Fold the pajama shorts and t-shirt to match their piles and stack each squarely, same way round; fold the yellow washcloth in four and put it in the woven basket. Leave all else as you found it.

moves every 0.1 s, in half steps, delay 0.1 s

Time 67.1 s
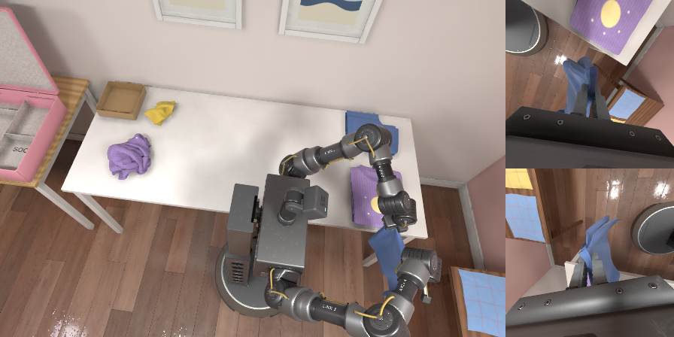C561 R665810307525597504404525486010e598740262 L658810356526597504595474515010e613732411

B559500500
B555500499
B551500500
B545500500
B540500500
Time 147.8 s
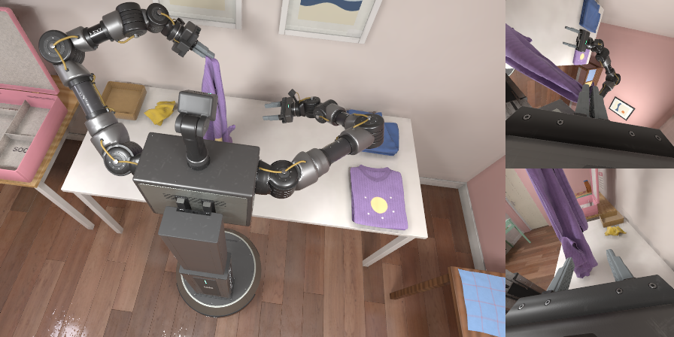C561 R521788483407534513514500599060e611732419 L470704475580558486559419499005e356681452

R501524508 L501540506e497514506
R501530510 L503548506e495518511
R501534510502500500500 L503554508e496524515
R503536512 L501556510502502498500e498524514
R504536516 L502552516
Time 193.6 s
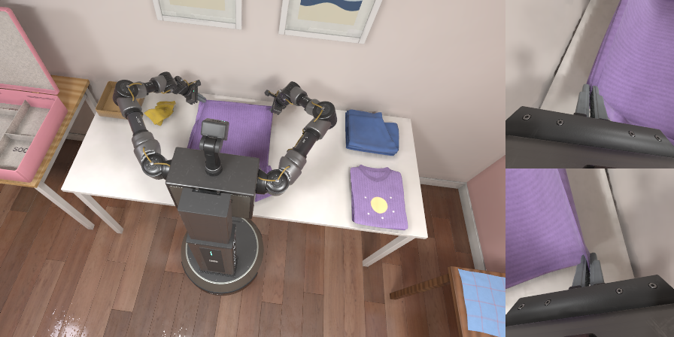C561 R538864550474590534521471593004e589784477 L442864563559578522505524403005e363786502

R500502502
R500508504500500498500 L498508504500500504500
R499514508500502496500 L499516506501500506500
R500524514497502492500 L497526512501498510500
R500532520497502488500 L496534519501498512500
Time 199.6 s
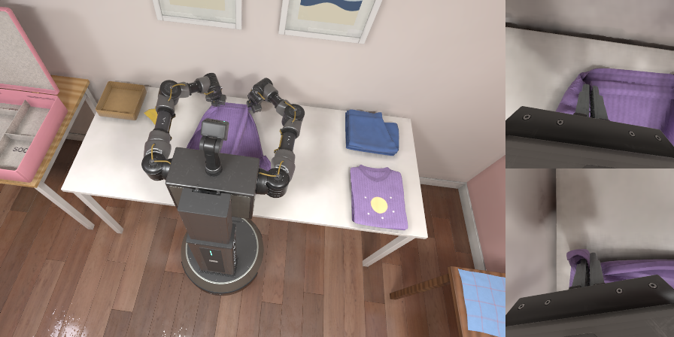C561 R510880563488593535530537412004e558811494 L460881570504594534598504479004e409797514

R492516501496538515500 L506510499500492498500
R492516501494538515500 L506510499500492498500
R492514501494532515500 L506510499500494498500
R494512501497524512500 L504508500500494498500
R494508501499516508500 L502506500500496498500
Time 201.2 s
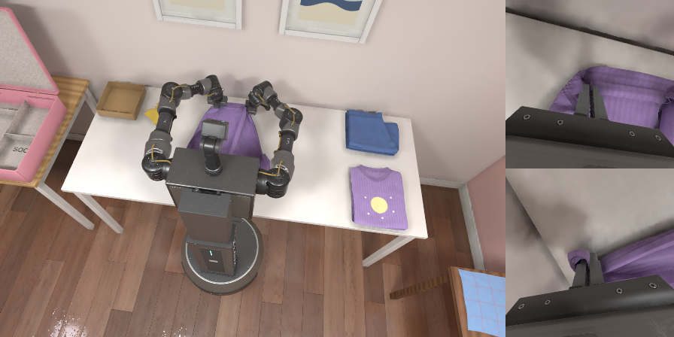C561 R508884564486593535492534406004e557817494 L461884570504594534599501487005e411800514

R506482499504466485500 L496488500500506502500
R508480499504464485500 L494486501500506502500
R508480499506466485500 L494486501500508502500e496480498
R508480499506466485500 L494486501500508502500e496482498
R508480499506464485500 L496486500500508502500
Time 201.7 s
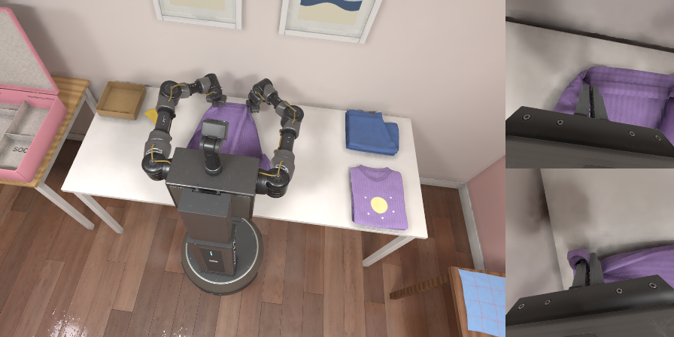C561 R509880563487593535521537409004e558812494 L460882570504594534598503481004e409797514

R508480499504464485500 L496486500500508502500
R510482499504464485500 L494486501500508502500
R512484499504464483500 L492488501500510502500
R514488498504466485500 L490490501500512504500
R516490498504466485500e510476497 L490490501500516504500
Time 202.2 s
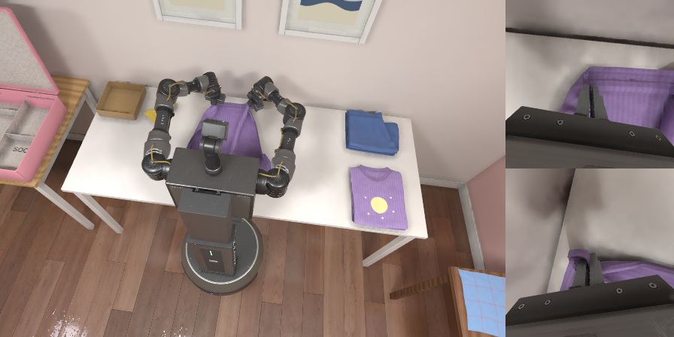C561 R512876563489593535552536423004e559807494 L459878570505594534596504474004e408794514

R518492498502464486500 L488492501500516502500
R520492496502464484500 L488492501500518502500
R518492496502464486500 L486492500500516504500
R518492498502464486500 L488492501500516504500
R520492498502464486500 L490492501500518502500
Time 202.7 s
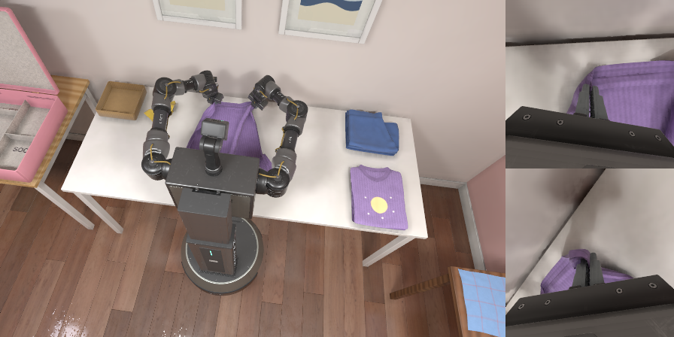C561 R516874563490593534577529443004e562802493 L456876570507594533592507461004e404792513

R520492498502464484500 L490492501500518502500
R518490498502464484500 L486492502502518502500
R518492498502464486500 L486492502502516504500
R520494498502464486500 L486492502502518502500
R522496497504464485500 L488494501502520502500
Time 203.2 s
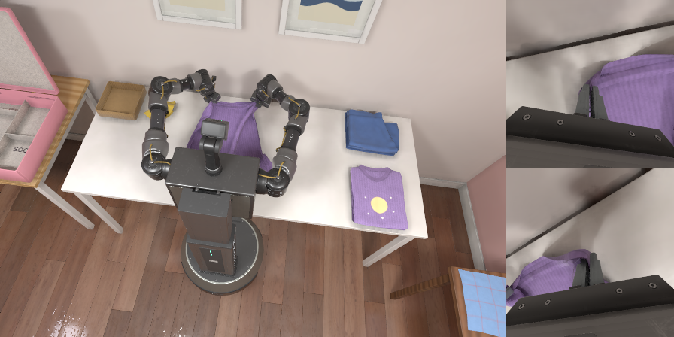C561 R521871562492594533595517474004e564798492 L452874571510594533584510447004e399789513

R522500497505464487500 L486496502502522500500
R520500498503464490500 L486500500502524500500
R522502495503464490500 L486500502504524498500
R522502497503464488500 L486500502504524498500
R522502497503464488500 L486498502504524498500
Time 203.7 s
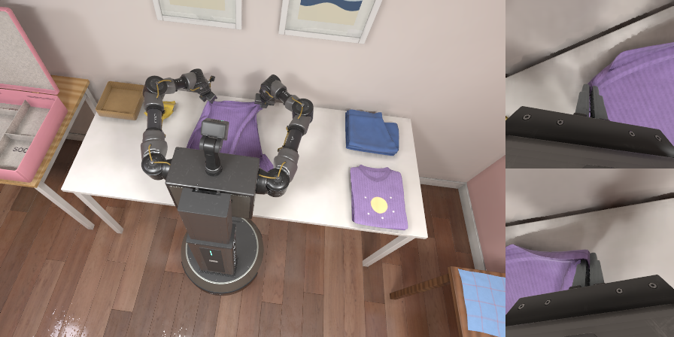C561 R526871561492594534600508502004e568796491 L449874571516593533574511433004e393789512

R522502497503462490500 L486500502506526497500
R524502497503462490500 L484500502506526497500
R524502495503462490500 L486500500504524498500
R520502498505464489500 L486500500504524500500
R520502498505464489500 L486500502504524500500
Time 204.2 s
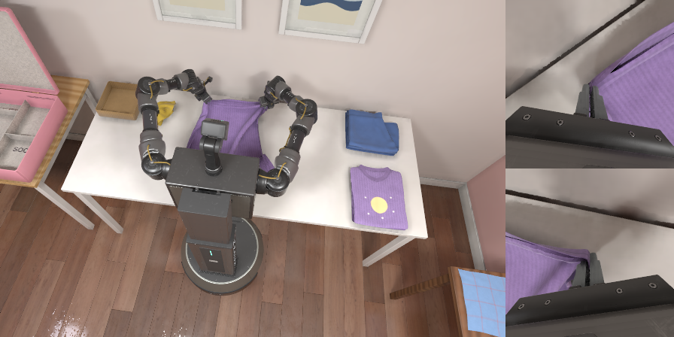C561 R531872561490594533594498534004e572795489 L446874572524591532558513420004e385789511

R518504498505464489500 L488500501506524497500
R512504499505462489500 L492502501506524497500
R510506499505462489500 L492506501506524497500
R508506499505464489500 L494506503506522497500
R508508499505464489500 L494506503506522497500
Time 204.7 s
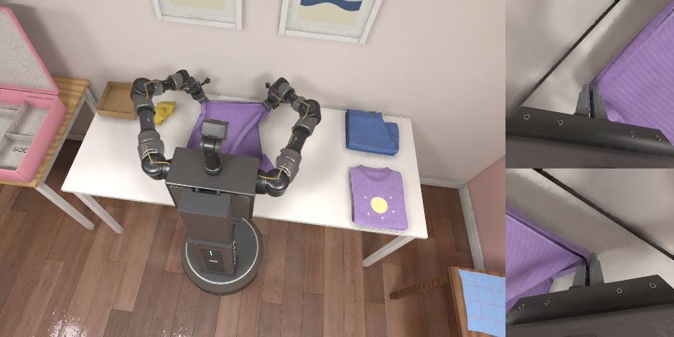C561 R535873560488594533578488562004e575794487 L443874572532590531541516410004e380790509

R508506499505464489500 L494504503508522497500
R508506501505464489500 L494504501507524495500
R508506501505464489500 L494504501505524495500
R508506501505462491500 L494504501506524497500
R508506499505462491500 L494504501506522497500
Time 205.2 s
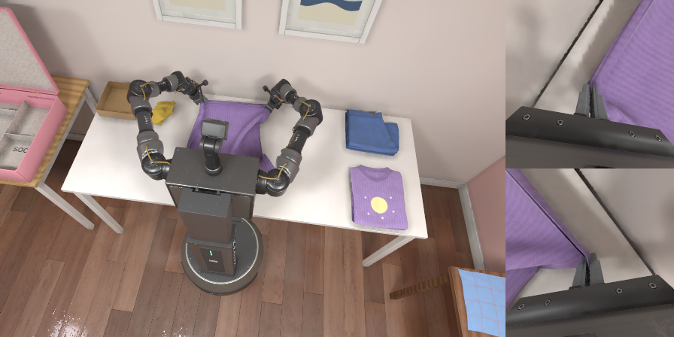C561 R537875560486593533553479582004e576793487 L442876572541587528523520405005e375792508

R510506499507464489500 L494506501508522497500
R508506499507464489500 L494506501508522497500
R506514499505470491500 L494514501506518497500
R504532502 L496528502
R502542502 L498536502500504500500
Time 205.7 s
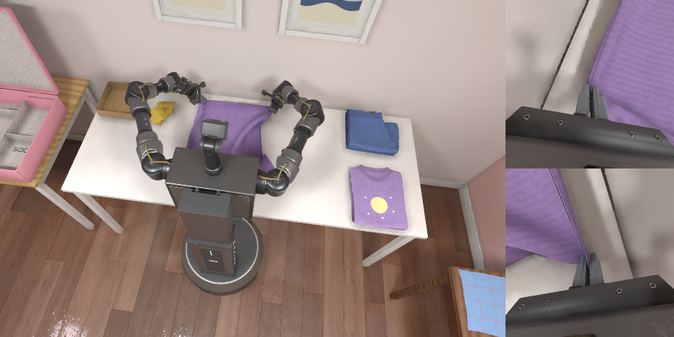C561 R538878560484593533522471593004e578793486 L441878573549584524505525403005e373796508

R502538502500500500500e495518505 L500532502
R502526500 L500520502
hold
R500502500
hold
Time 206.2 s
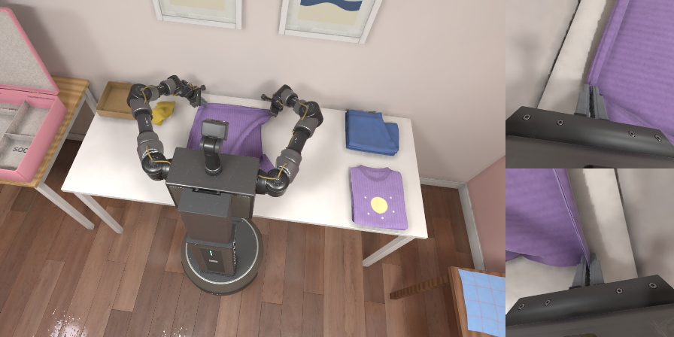C561 R539885561484593533521471593004e577796487 L441884573549584524504525403005e374799509

hold
hold
R501484494 L499486494
R501464490 L499468490e489472493
R498440484 L498444484e487454489
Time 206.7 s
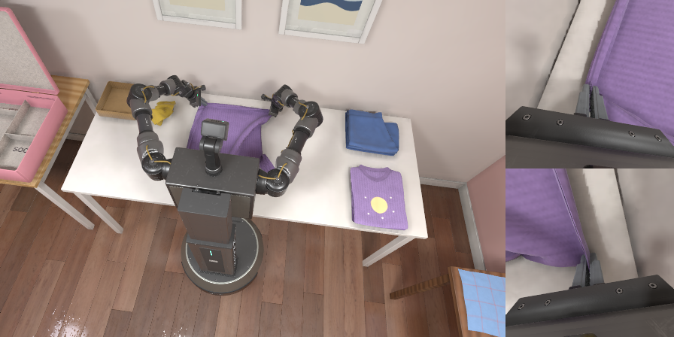C561 R539883560484593533521471593004e578794486 L441882573549584524504525403005e373797508

R497426478 L498428480
R497420476 L497420476
R497418476 L497418476
R497418476 L497420478500500502500
R497416476498498500500 L497420478
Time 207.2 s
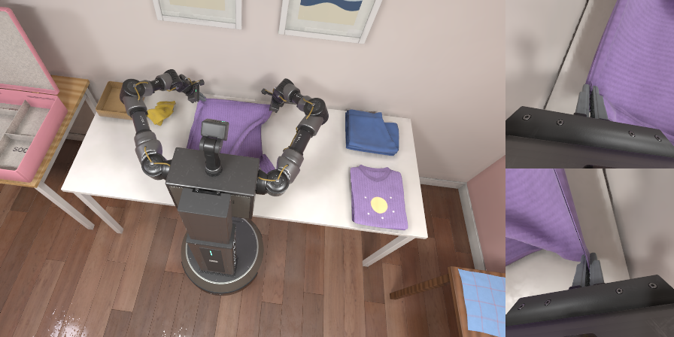C561 R538867556484593533521470593004e581784482 L440866568549584524504525403005e369787505

R497418474 L499420474
R497420472 L499420472500502500500
R496422468500500502500 L496422468500502498500
R496422466500500504500 L496424464500502496500
R496422464500498504500 L496422462499500494500
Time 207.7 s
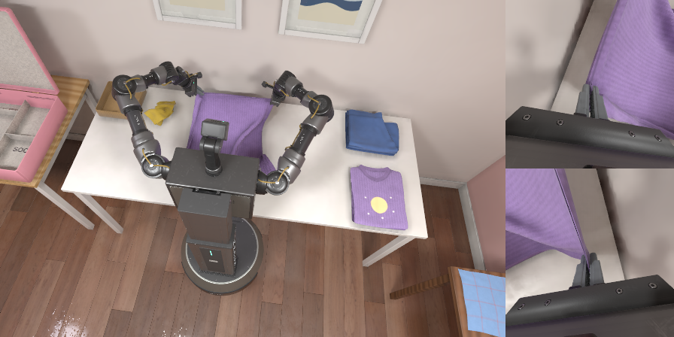C561 R537847549483593533521471593004e584772476 L440847562549584524504526403005e364775499

R496424462500498504500e516454464 L496424462499500494500
R495424460501498506500 L496424462499500494500
R495424460 L496424462499502494500
R498424462501498506500 L496424462499502494500e478464464
R496424462 L496422462499502494500
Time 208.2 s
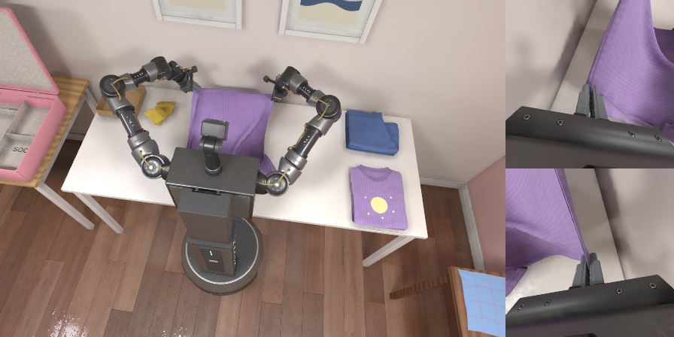C561 R536826539479592533521471593004e589760465 L439826551554581524505525403005e355765489

R496424462499498506500 L496424462
R496422462 L496424462500500496500
R495426460500498504500 L495426460497500494500
R495428456500498504500 L493428457497502494500
R494430452501498506500 L492430451497502494500
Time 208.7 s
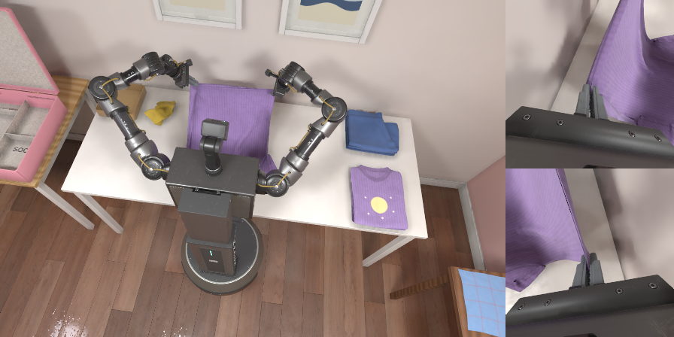C561 R534807529475591534521471593004e591752457 L438807542558578523506524403005e350759481

R494432448 L494432448497502494500
R493436444500498504500e506464451 L494434446495502493500
R493436444e501456441 L493436444495502493500
R493434444500500504500e501460441 L491436445495502493500
R494436446500500504500 L494436446495502495500
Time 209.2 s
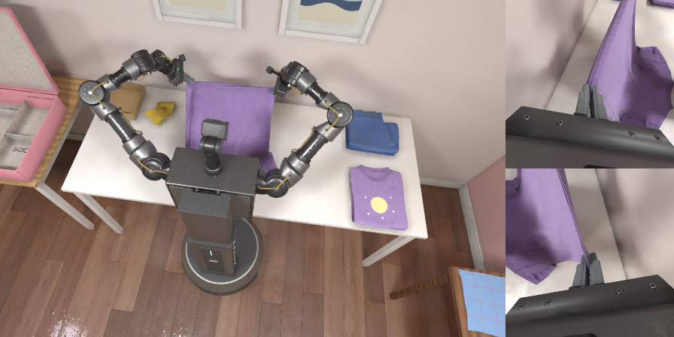C561 R533791516471590534521471594004e592743444 L436791529563575520506521402005e345755472

R495446456500498504500 L495446456496502496500
R498462468 L496460468498502496500
R500480484 L498480484
hold
hold
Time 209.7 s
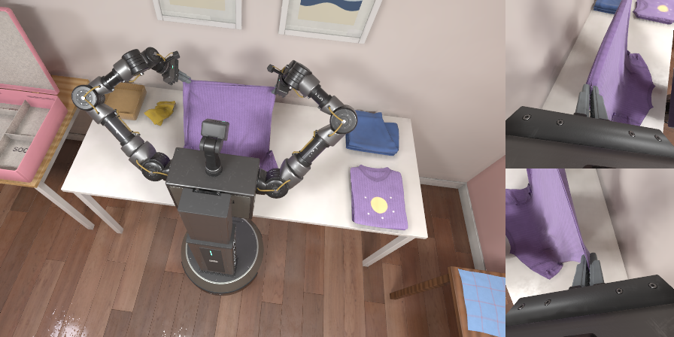C561 R532781508469589534521471593004e592740439 L435781520566573518506519402005e343754468

hold
hold
hold
hold
B499500500
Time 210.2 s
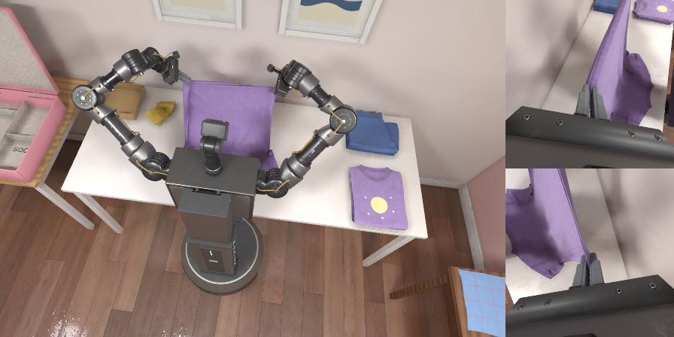C561 R532781508469589534521471594004e592740439 L435781520566573518506519402005e343754468

B494500500
B486500500
B477500500
B469500500
B462500500
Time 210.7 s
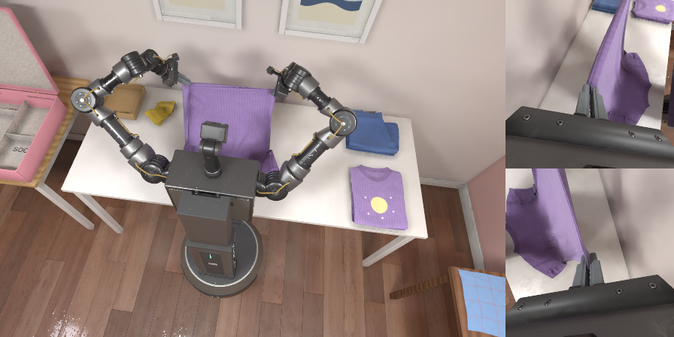C561 R531781503469589534521472594004e592740433 L434781516566573517505518402005e342754463

B455500500
B448500500
B441500500
B437500500
B433500500
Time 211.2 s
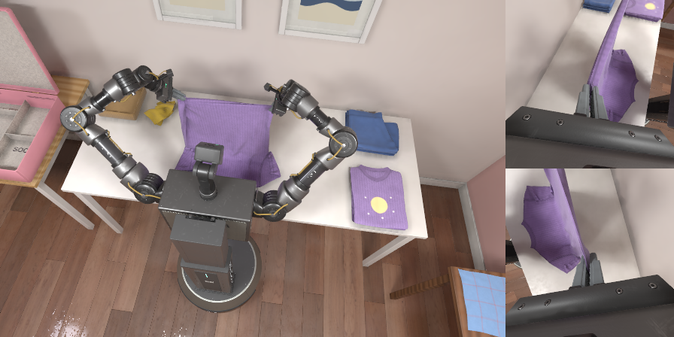C561 R528781479469589534521472594004e588740409 L431781491566573517505518402005e339754438

B430500500
B428500499
B426500499
B428500500
B428500500
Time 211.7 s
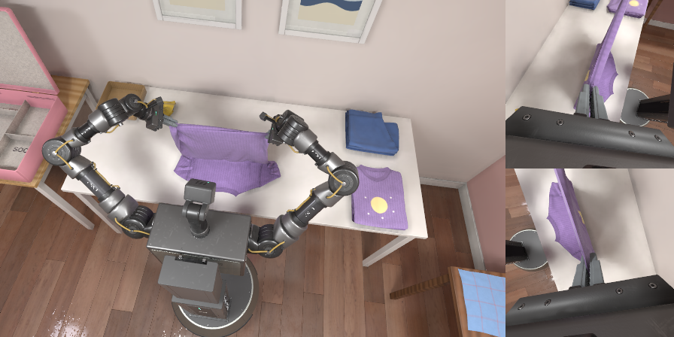C561 R523781441469589534521471593004e583740372 L426781454566573517505519402005e334754402

B430500500
B434500500
B436500500
B442500499
B447500499
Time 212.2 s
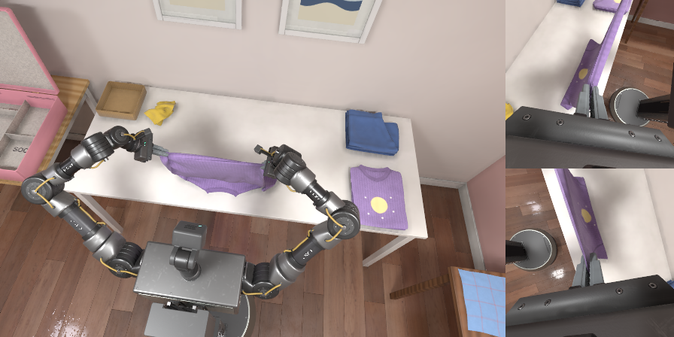C561 R518780405469589534521471593004e579740336 L421781418566573518505519402005e329754366

B454500500
B462500500
B469500500
B478500500
B486500500
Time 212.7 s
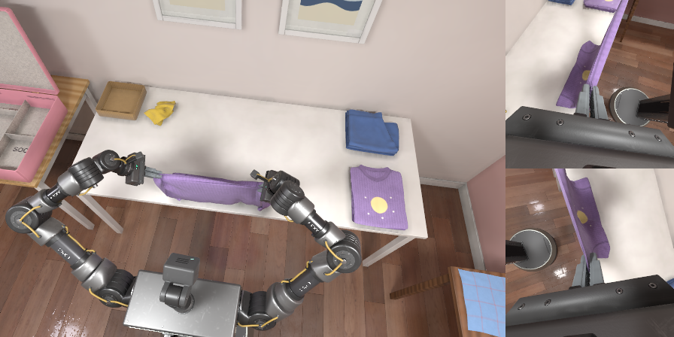C561 R515780382469589534521471593004e576740313 L418781395566573518505519402005e326754343

hold
hold
hold
B500500500
hold
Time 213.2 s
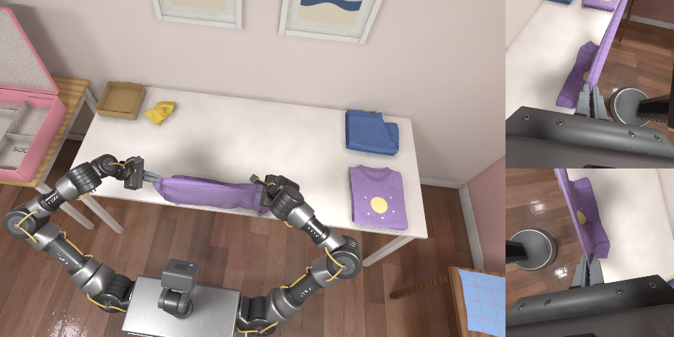C561 R515781379469589534521471593004e575740309 L418781392566573517505518402005e326754340

hold
hold
hold
hold
hold
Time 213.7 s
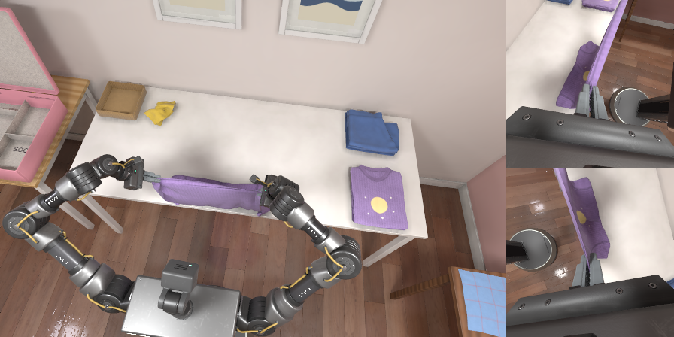C561 R515781379469589534521471593004e575740309 L418781392566573517505519402005e326754340

hold
hold
R500500500
hold
hold
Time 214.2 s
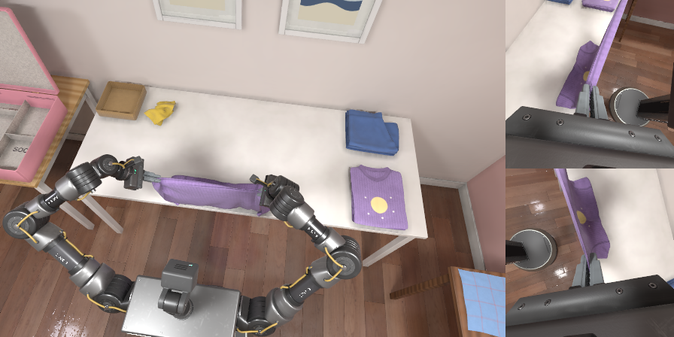C561 R515781379469589534521471593004e575740309 L418781392566573517505519402005e326754340

hold
hold
hold
hold
B498500500
B489500500
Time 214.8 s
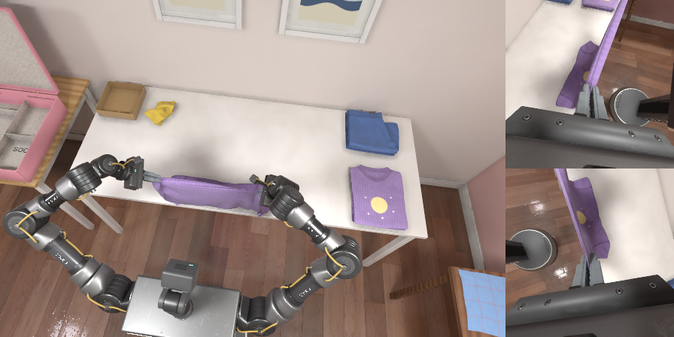C561 R515781379469589534521471593004e575740309 L418781392566573517505519402005e326754340

B475500500
B460500500
B450500499
B446500499
B450500499
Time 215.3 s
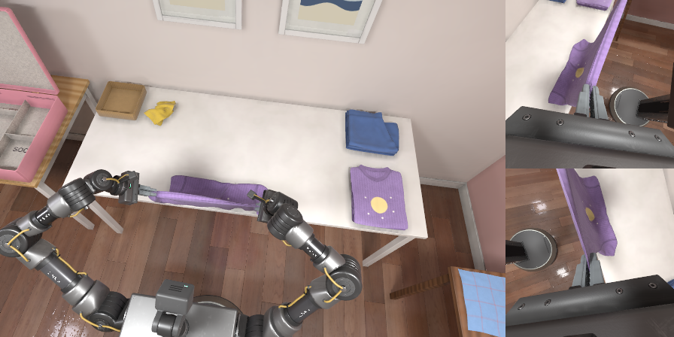C561 R513781361469589534521471593004e573740294 L416781374566573517505518402005e324754325

B459500500
B474500500
hold
hold
hold
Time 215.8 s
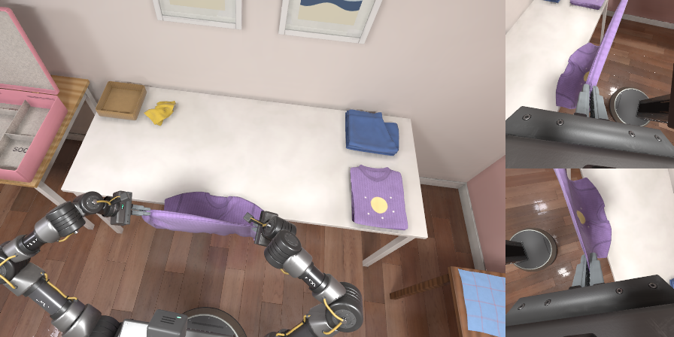C561 R511780346469589534521471593004e571740277 L414781359566573517505519402005e322754307

hold
hold
hold
hold
hold
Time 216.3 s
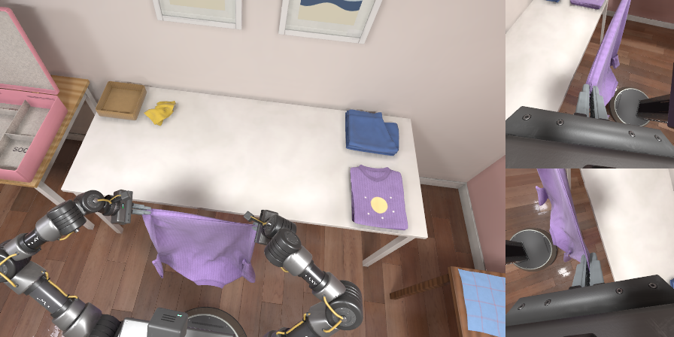C561 R511780346469589534521471593004e571740277 L414781359566573517505519402005e322754307

hold
hold
hold
hold
R500500500
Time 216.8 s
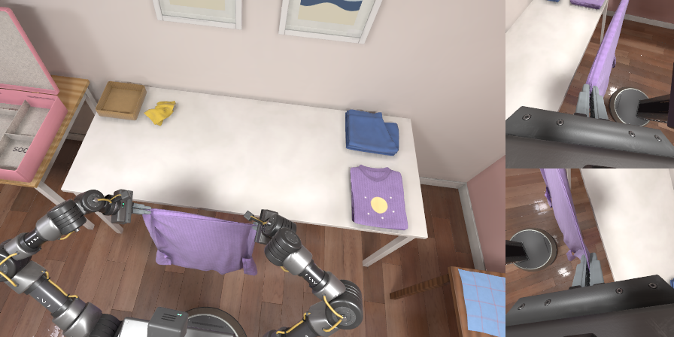C561 R511781346469589534521471593004e571740277 L414781359566573517505519402005e322754307

hold
hold
hold
R500516500 L500516500
R500534502 L500534502
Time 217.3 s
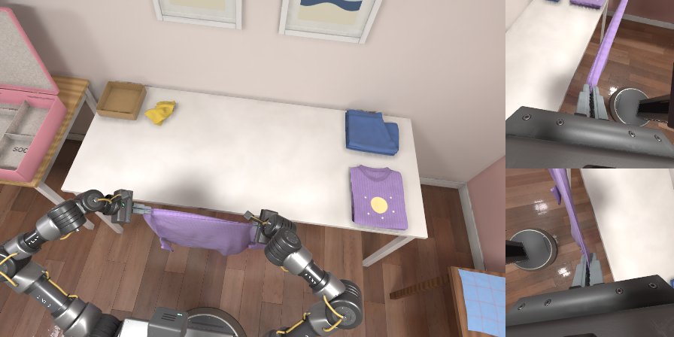C561 R510782346469589534521471593004e571740277 L414782359566573517505519402005e322754308

R501558506 L500558504
R503574508 L499574506
R501584508 L498584504
R501586508 L498586504
R501584506 L498584504500498500500e485536512
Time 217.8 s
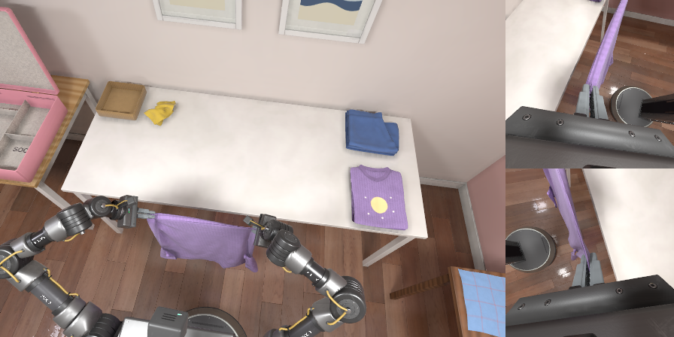C561 R511797348469589534521471593004e576747281 L414797360566573517505519402005e318761310

R503586506 L499584506e487536512
R503584510 L499584508e491536513
R501584512e513538521 L499584510e494536517
R502582516e511538523 L500584514e496534521
R502584516e511540525 L500582516
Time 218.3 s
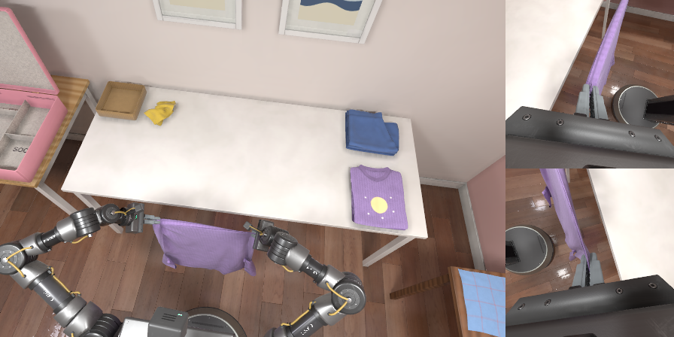C561 R511820351469589534521471593004e581759288 L414820363566573518506518402005e316772315

R504582518e509544527 L502582518
R504584518e507544527 L502584518500500500500
R504582518502498500500e505544528 L500584518
R504582516e505546526 L500582516
R504568514e505540522 L500568514
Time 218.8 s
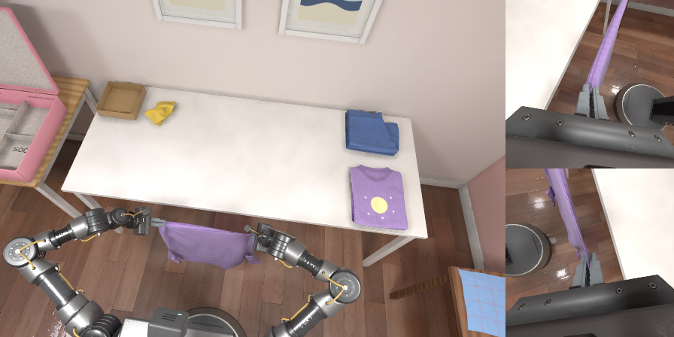C561 R511839355469589534520471593004e582768294 L415839367566573517506518402005e316780320

R503550510e502530516 L499550510
R502526504 L501526506
R500510500
hold
hold
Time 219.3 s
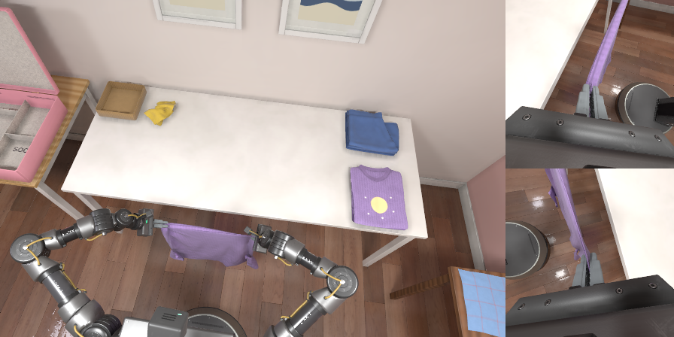C561 R512848357469589534520471593004e582774297 L415848369566573518506518402005e317785323

hold
hold
hold
hold
hold
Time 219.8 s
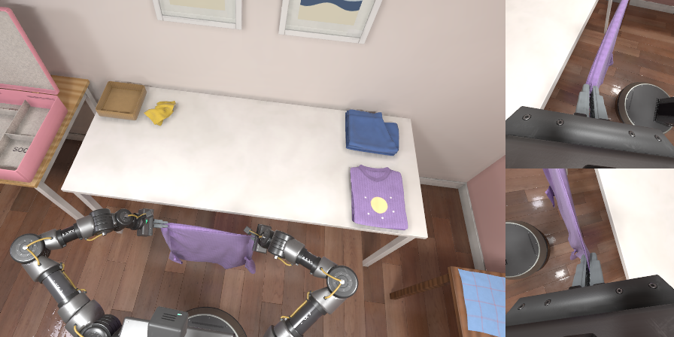C561 R511848357469589535520471593004e582774297 L415848369566573518506518402005e317785323

hold
hold
hold
hold
hold
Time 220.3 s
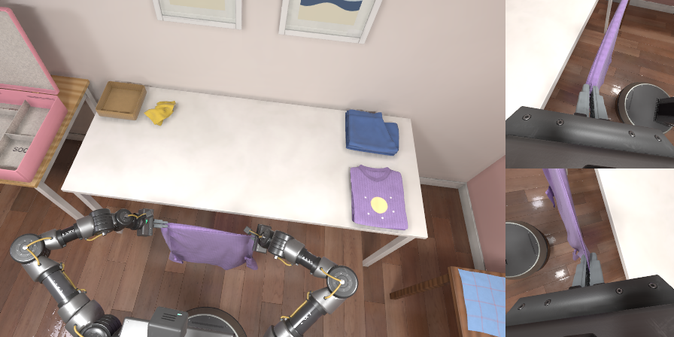C561 R511848357469589535520471593004e582774297 L415848369566573518506518402005e317785323

hold
hold
hold
hold
hold
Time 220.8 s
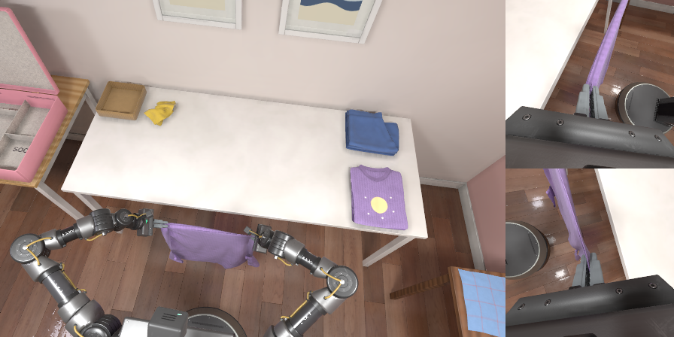C561 R511848357469589535520471593004e582774297 L415848369566573518506518402005e317785323

hold
hold
hold
hold
R503506512 L499506512
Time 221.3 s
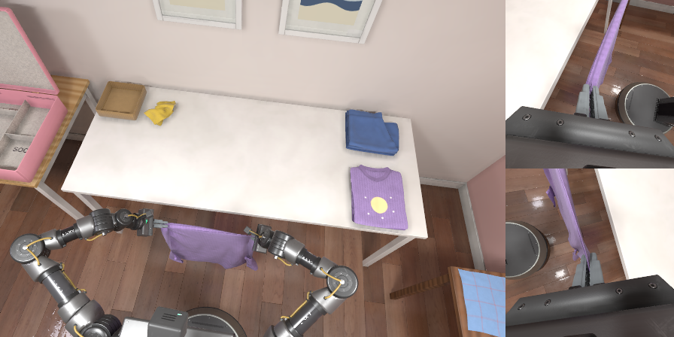C561 R511848357469589535520471593004e582774297 L415848369566573518506518402005e317785323

R505512524 L501512524500500502500
R507522541 L505522542502500504500
R506530554498502498500 L506530554503498506500
R509534559 L505532562503498506500
R509532559500502496500 L505532560503498506500
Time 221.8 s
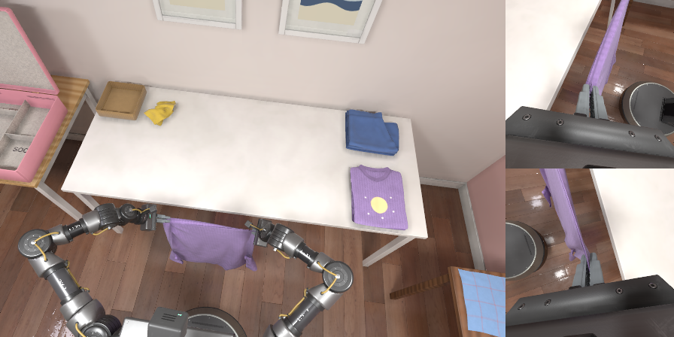C561 R513853366470589534521471594004e580777302 L416853377564575519506519402005e321786327

R509530559 L505532560505498505500
R507530560500500496500 L507532558505498507500
R507532562e468514534 L505530560505498507500
R507532560500502498500 L505530560
R508526547500502498500 L504526550502500504500
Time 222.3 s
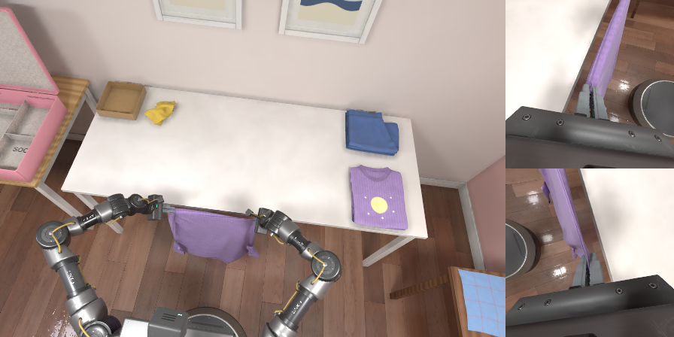C561 R515861381472590533520472594004e573781310 L418861393560577521506522403005e331789335

R506518536 L504518536502500504500e528502519
R504508518 L502508518e517496510
hold
hold
hold
